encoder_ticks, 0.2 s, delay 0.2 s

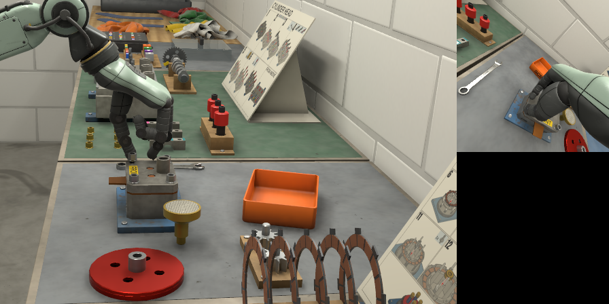R joints -30 -6 119 -2 -76 4, 461 236 90, -1 0 -100, 89 45 -1, 7, tips 23 37 149, 21 74 150, 8 53 90, -14 48 80. Torso joints 771. Camera 911 -761 452, -27 91 -31, 95 30 5
1705,1975,3401,2025,1186,2088,7,23,37,149,21,74,150,8,53,90,-14,48,80,771

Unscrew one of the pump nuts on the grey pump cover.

1761,1983,3388,2057,1193,2034,6,17,39,148,21,75,150,8,52,90,-14,48,79,771
